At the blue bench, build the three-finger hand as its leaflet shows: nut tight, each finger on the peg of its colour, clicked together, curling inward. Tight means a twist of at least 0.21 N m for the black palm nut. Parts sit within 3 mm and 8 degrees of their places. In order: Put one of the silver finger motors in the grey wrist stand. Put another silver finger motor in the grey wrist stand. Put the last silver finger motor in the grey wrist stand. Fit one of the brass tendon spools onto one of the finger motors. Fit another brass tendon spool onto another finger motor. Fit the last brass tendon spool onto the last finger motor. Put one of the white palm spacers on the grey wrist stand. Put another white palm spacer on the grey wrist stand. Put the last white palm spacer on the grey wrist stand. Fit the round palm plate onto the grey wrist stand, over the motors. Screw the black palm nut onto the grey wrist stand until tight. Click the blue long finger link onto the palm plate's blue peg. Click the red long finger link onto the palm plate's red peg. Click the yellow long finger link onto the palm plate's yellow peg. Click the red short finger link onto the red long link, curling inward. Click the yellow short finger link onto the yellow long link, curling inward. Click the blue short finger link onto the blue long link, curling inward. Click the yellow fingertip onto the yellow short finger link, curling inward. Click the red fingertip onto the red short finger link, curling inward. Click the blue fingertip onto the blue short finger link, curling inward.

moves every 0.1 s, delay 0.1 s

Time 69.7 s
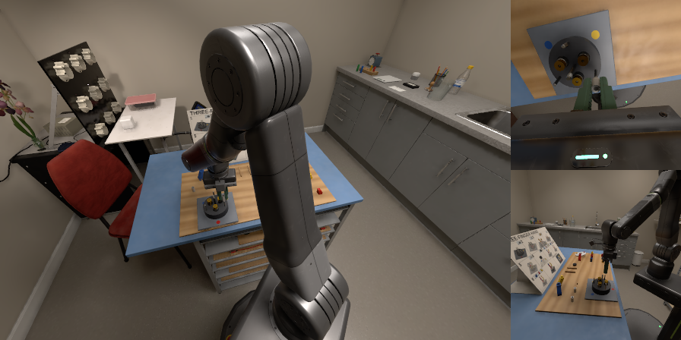C543 R469645364500600500599500515012e501519309 E531543

R501505499
R501505499
R500505500
R501505500
R501505500
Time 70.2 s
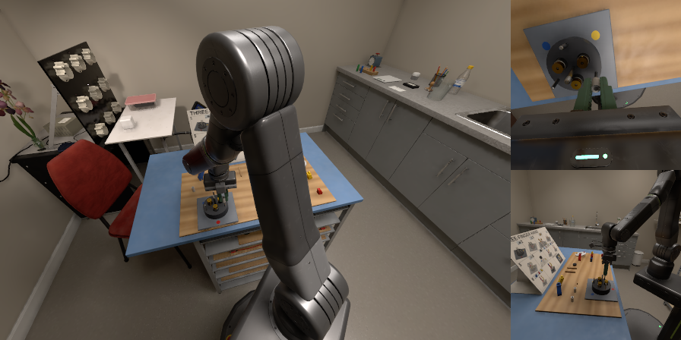C543 R469648364500600500599500515012e499520310 E531543

R501505499
R501505499
R501504500
R501504500
R501505499
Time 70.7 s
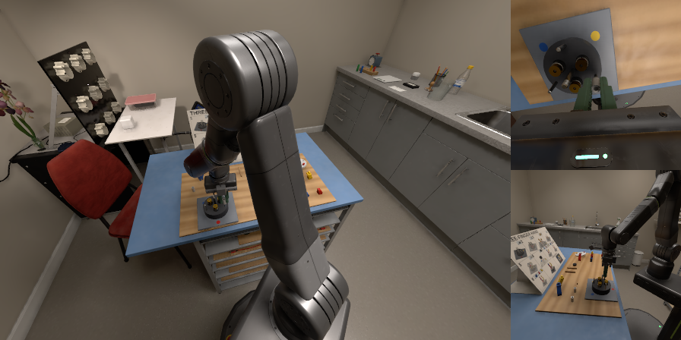C543 R469651364500600500599500515012e498521312 E531543

R501505499
R500505500
R500505500
R501505499
R501505499
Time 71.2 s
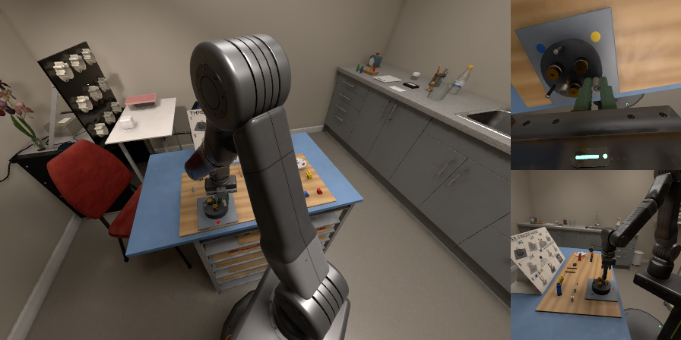C543 R469654364500600500599500515012e496522314 E531543

R501505500
R501504500
R501502500
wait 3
R501500499500500500510
R501500499500500500509
hold
hold
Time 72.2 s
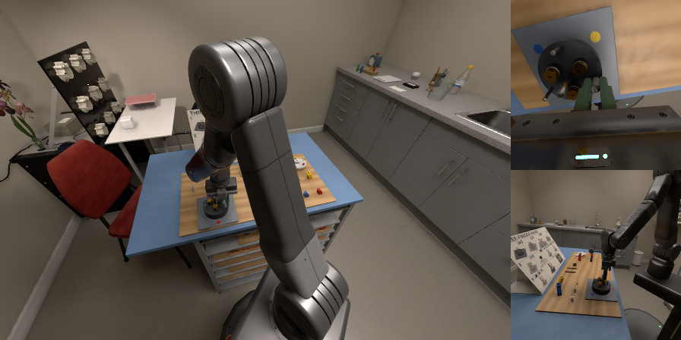C543 R469655364500600500599500515012e495523315 E531543

hold
hold
R500497500
R500486500
R500473500500500500514
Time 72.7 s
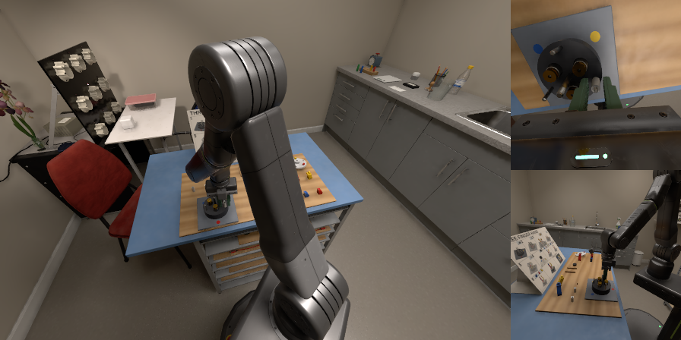C543 R469655364500600500599500515021e495522314 E531543

R500462501500501500500
R496459506500503500500
R485474519500506500500
R475494531500510500500
R471511537500513499500
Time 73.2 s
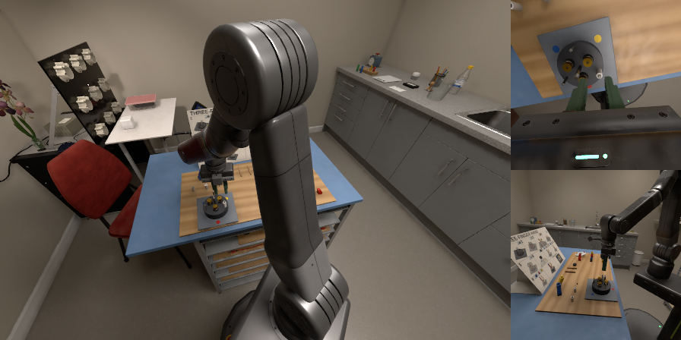C543 R466639368499600500599501510035e501518309 E531543

R471518536500515500500
R473522534500516500500
R474524533501516500500
R476524531501515501500
R478522528501514501500
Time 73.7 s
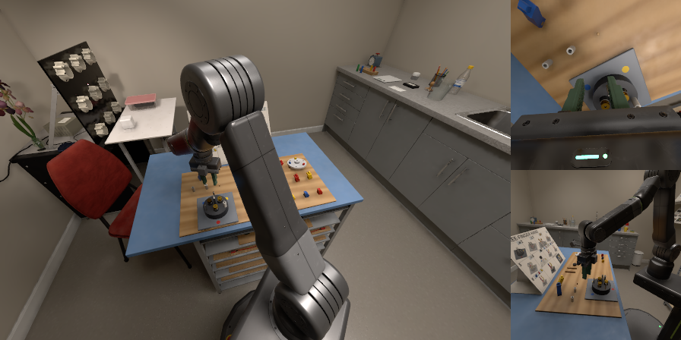C543 R451648386501600500598499483035e487531325 E531543

R483517521501513501500
R489512514501510500500
R495505507500506500500
hold
hold
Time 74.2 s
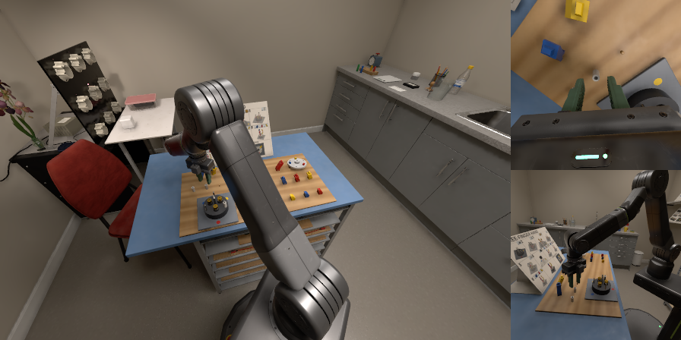C543 R442656396501600500593499463035e479541333 E531543

hold
R501510499501509501500
R501520498501517500500
R501521498500513500500
R501516499500505500465
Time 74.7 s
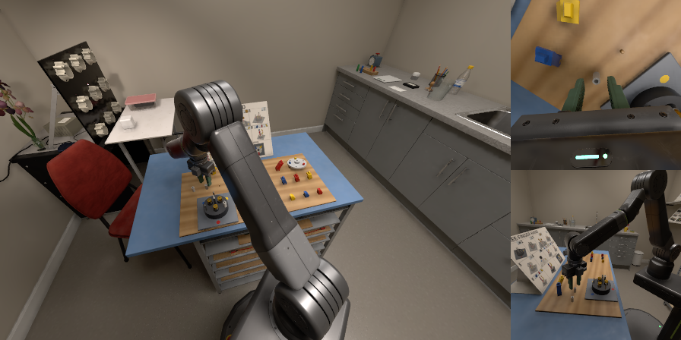C543 R442660396500600500587500452035e478542334 E531543

R501509499
hold
hold
hold
hold
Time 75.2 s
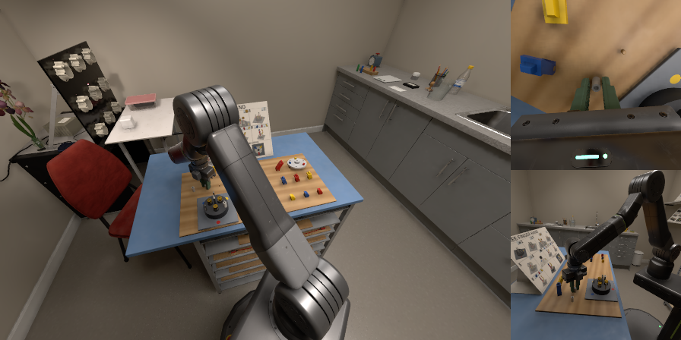C543 R442665396500600500585500448012e476544336 E531543

hold
hold
R501487499
R503475497500497500500
R508466488500489500500
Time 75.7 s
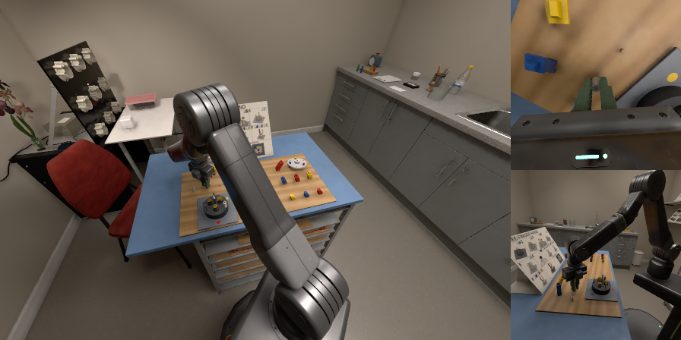C543 R443662396500600500585500448012e477544335 E531543

R514465479500480500500
R519467471500473500500
R522472467500470500500
R522478468500470500500
R519484471499473499500
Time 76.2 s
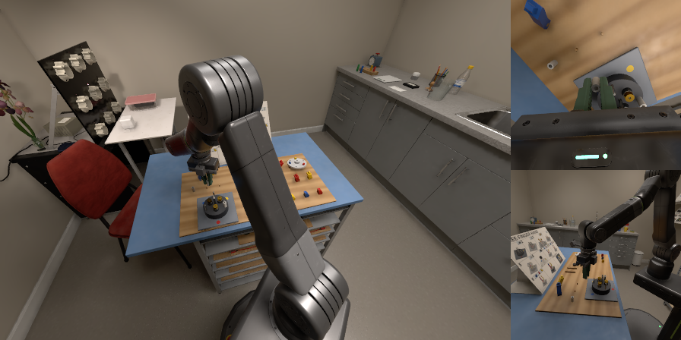C543 R451645383499600501599501489012e488529323 E531543

R514495479499481499500
R508504488500489500500
R504505495500495500500
hold
hold
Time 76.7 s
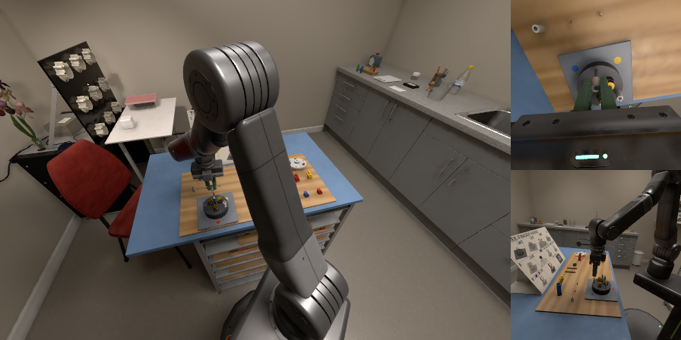C543 R456644375500600501599500515012e493524316 E531543

R501501500
R501503499499500501500
R501505499
R501505500
R501505500
R501505499
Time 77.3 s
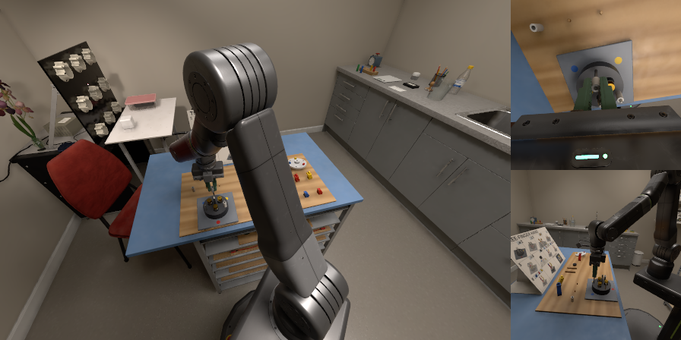C543 R456646375499600500599501515012e492525317 E531543

R501505499
R501505499
R501505499
R501505499
R501506499
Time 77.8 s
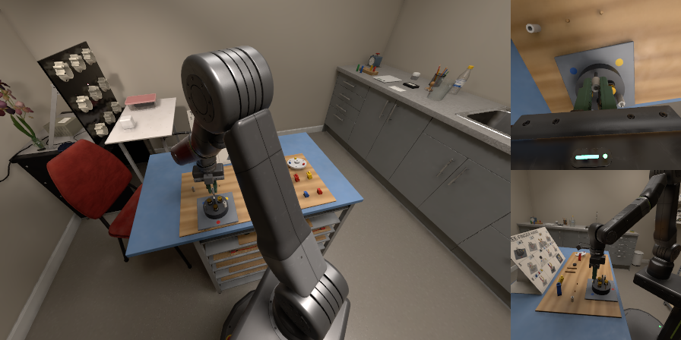C543 R456649375499600500599501515012e491526318 E531543

R501505499
R501505499
R501505499
R501505499
R501505499
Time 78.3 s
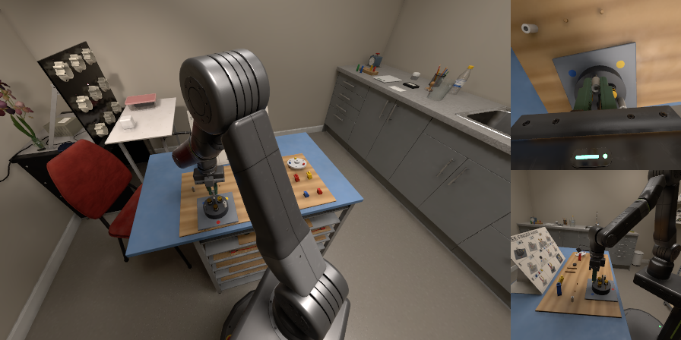C543 R456652375499600500599501515012e490527319 E531543

R501505499
R501505499
R501506499
R501506499
R501504499
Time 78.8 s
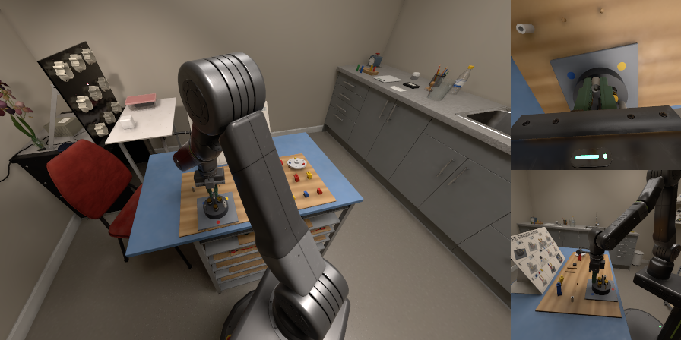C543 R456655375499600500599501515012e488528321 E531543

hold
hold
R501501499
R501500499500500500510
R501500499500500500509
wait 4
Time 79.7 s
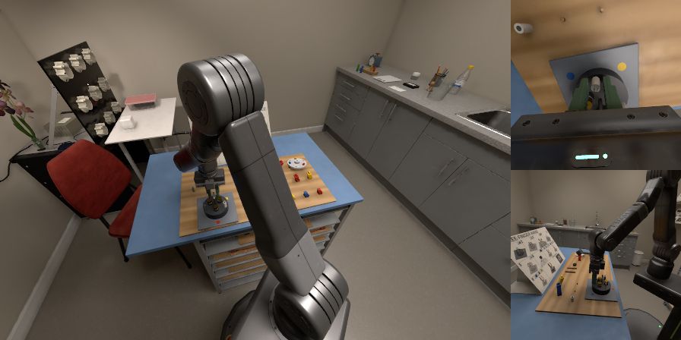C543 R456655375499600500599501515021e488528321 E531543

R501497500
R501486500
R500474500500500500514
R496464502500502500500
R490463506500506500500
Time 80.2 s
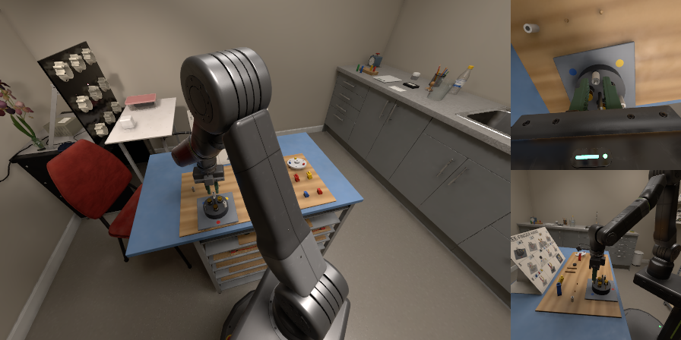C543 R456648376499600500599501514021e490526319 E531543

R478483513500514500500
R467507520500522500500
R462522523500528499500
R464525522500531500500
R467524521500532501500
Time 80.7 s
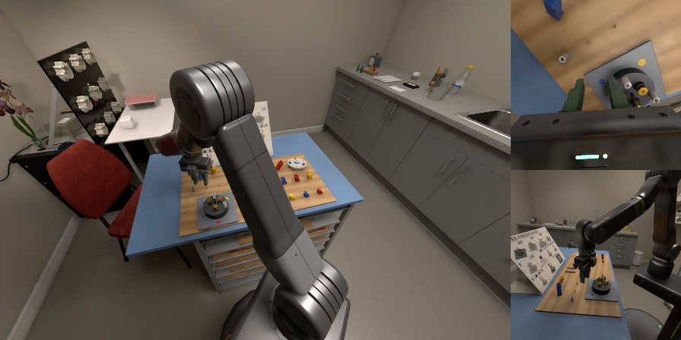C543 R441647384500600500598500478035e484531322 E531543

R470521519500531501500
R476517514501527500500
R484512509501522500500
R492505505500513501500
hold
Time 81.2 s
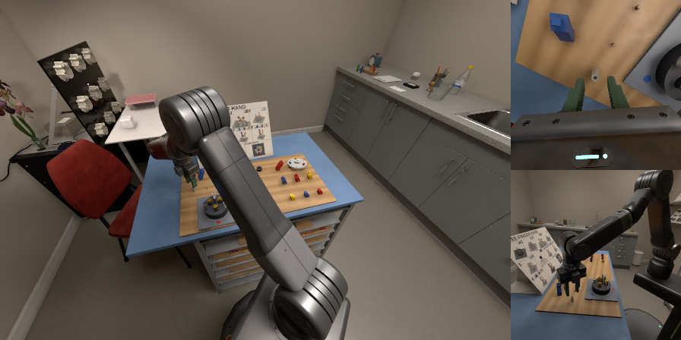C543 R428656392500600500576500435035e473543330 E531543

R501499500
R501499499501500500500
hold
hold
R501510499500490500500
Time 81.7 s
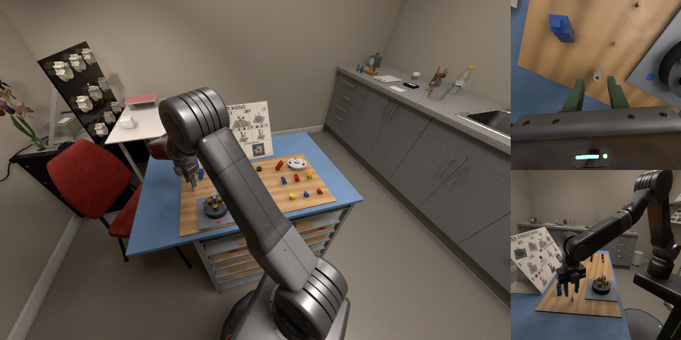C543 R428656393500600500575500433035e472544331 E531543

R502520498500482500500
R502522498500486500500
R501516498500495500465
R501508499
hold
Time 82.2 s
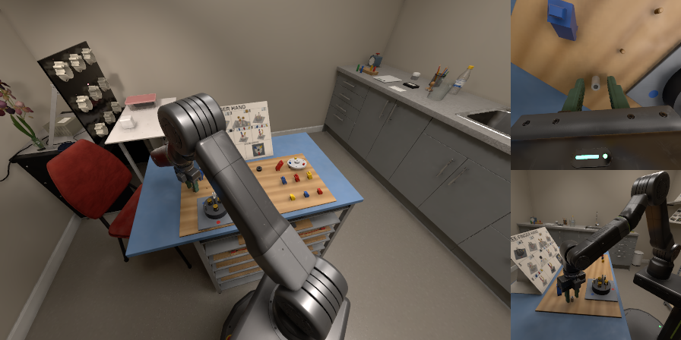C543 R428665392500600500585500448035e470548333 E531543

R501500500
hold
hold
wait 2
R501486498500499500500
R503473495500496500500
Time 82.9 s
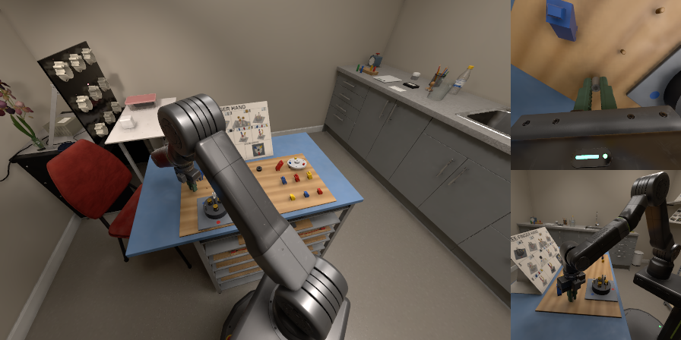C543 R428665392500600500585500447012e470548333 E531543

R511466485500489500500
R520468473500482500500
R525473465500476500500
R527479461500472500500
R527482460499470500500
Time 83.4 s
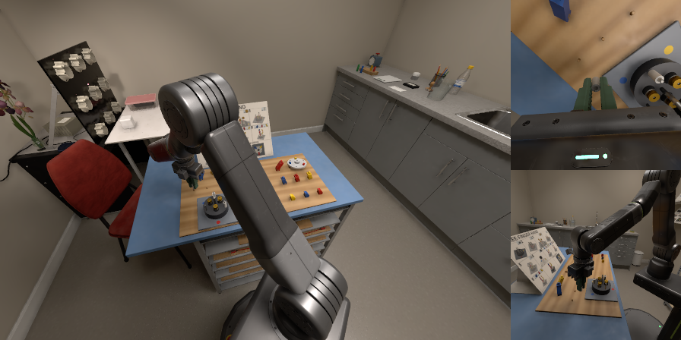C543 R435650382500600501595501470012e479534323 E531543

R527482460499470499500
R526486462500472499500
R524491466500475500500
R517500476499483500500
R510506487499490500500
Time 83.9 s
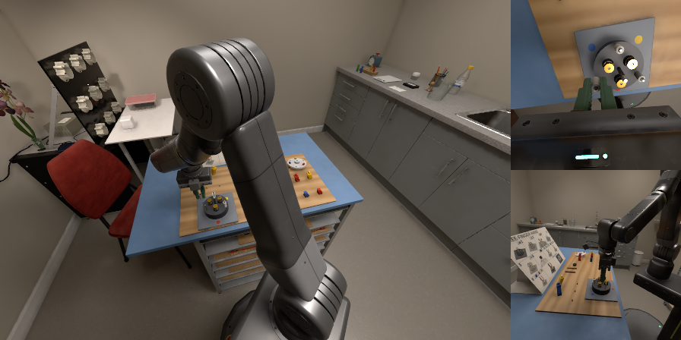C543 R448643362499600501597500523012e492521308 E531543

R504506495
R502502498500499500500
hold
hold
R501500500
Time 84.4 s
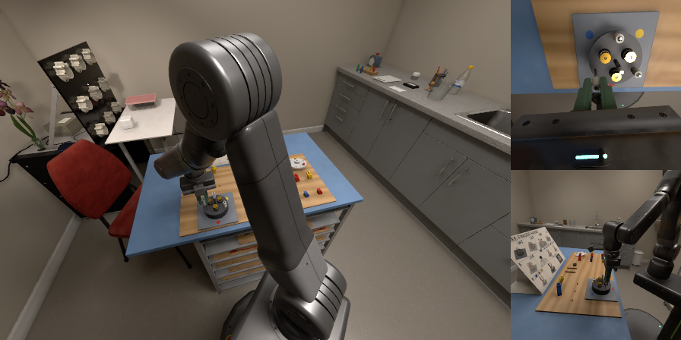C543 R451644359499600500595500531012e493521307 E531543

R500502501
R500504501
R500505501
R501505500
R501505499
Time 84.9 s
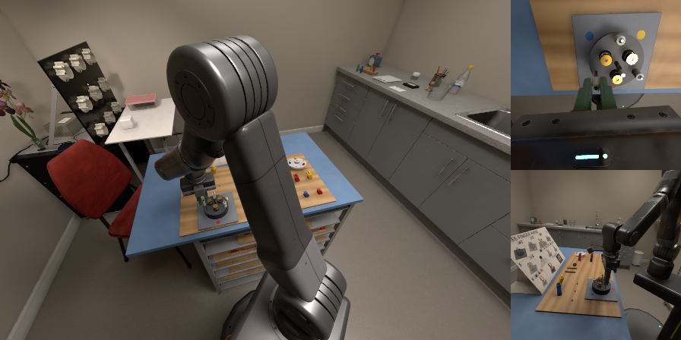C543 R451646359500600500595500531012e491522308 E531543

R501505499
R501504500
R501504500
R501505500
R501505500
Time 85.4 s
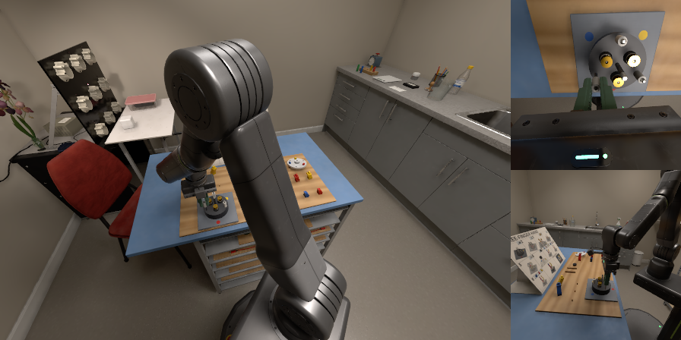C543 R451649359499600500595500531012e490522309 E531543

R501505500
R501505499
R501505499
R501505500
R501505500
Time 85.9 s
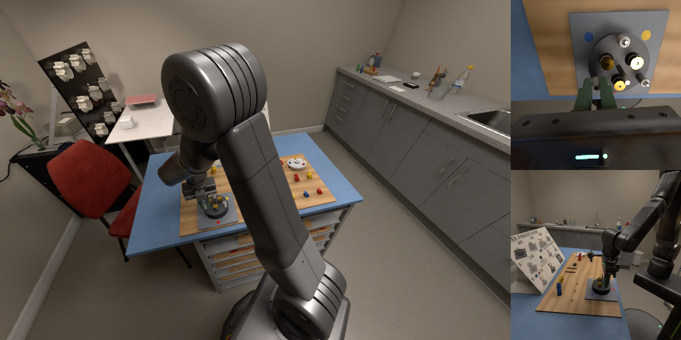C543 R451652359500600500595500531012e488524310 E531543

R501505500
R501505499
R501505499
R501505500
R501504500
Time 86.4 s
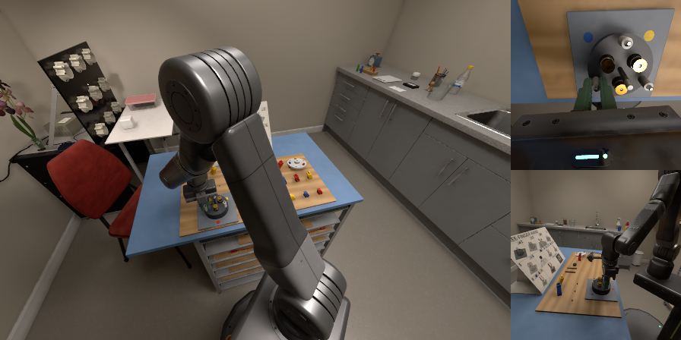C543 R451655359500600500595500531012e487525311 E531543

R501503500
hold
R501500500
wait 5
R501499500
R501493500
R501487500
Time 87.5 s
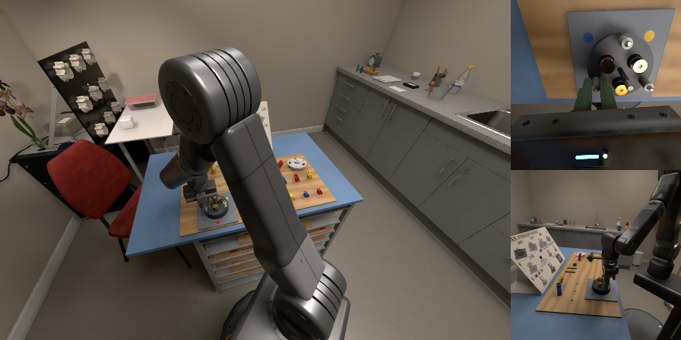C543 R451655359500600500595500531012e486525312 E531543

R501484499
R501484499
R501485500
R501487500
R501491500
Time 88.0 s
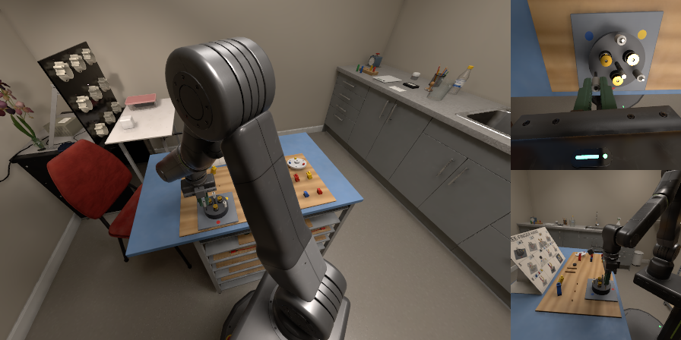C543 R451647359499600500595500531012e491522308 E531543

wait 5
R501500500
hold
hold
hold
R500501500
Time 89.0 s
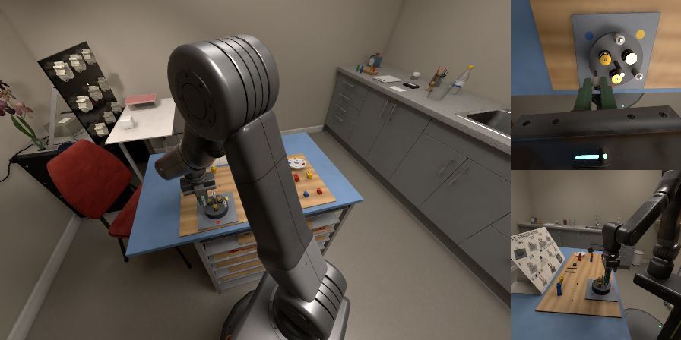C543 R451646359499600500595500531012e492521308 E531543

R500503500
R500505501
R501505500
R501499500
R501499500500500500500
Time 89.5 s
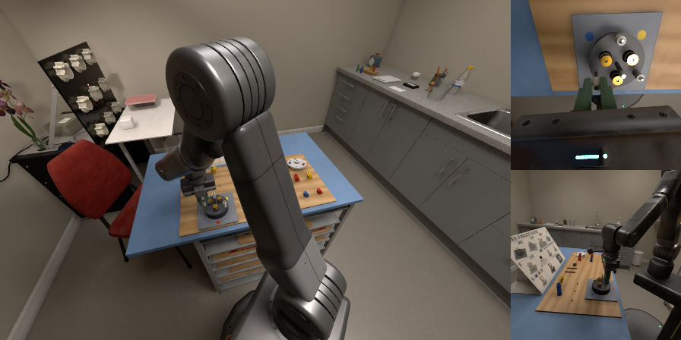C543 R451647359500600500595500531012e491522309 E531543

hold
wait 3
R501497500
R501495500
hold
hold
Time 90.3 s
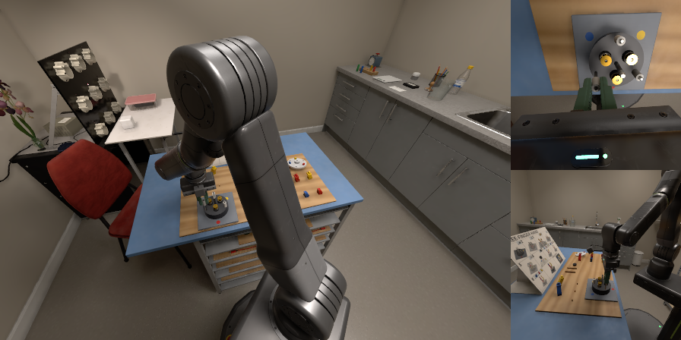C543 R451646359500600500595500531012e491522308 E531543

hold
hold
R501502500
R501505500
R501506500
R501499500
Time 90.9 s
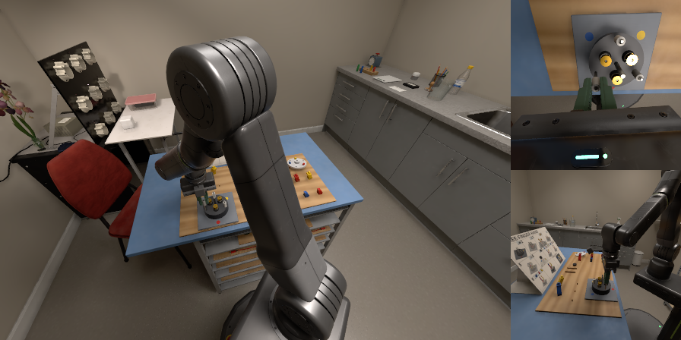C543 R451647359500600500595500531012e491522308 E531543

R501499500
hold
hold
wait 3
R501497500
R501496500
